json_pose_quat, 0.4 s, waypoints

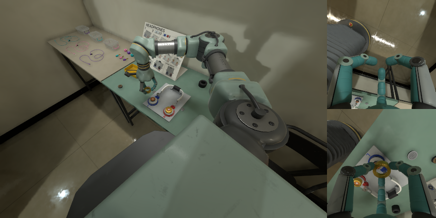R 496 -284 108, 0 1 -100, 42 -91 -1, 37, tips 0 -26 146, 24 14 146, -22 13 146. L 314 370 200, 0 0 -100, 43 91 0, 22, tips 0 19 133, 17 -10 132, -17 -9 133. Base. Head -41 55. Camera 79 -47 583, 42 -37 -82, -66 -75 0
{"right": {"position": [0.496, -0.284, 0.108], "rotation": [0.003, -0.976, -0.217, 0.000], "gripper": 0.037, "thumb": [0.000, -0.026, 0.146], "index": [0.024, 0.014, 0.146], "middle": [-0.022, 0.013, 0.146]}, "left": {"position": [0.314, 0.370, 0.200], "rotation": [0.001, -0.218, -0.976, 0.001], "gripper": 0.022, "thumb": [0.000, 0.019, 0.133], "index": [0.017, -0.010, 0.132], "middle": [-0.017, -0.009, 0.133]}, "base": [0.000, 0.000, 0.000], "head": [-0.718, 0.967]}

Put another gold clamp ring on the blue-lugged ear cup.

{"right": {"position": [0.475, -0.292, 0.095], "rotation": [-0.001, -0.960, -0.281, 0.001], "gripper": 0.023, "thumb": [0.000, -0.015, 0.142], "index": [0.010, 0.006, 0.140], "middle": [-0.008, 0.005, 0.140]}, "left": {"thumb": [0.000, 0.018, 0.133], "middle": [-0.016, -0.009, 0.133]}, "head": [-0.716, 0.967]}
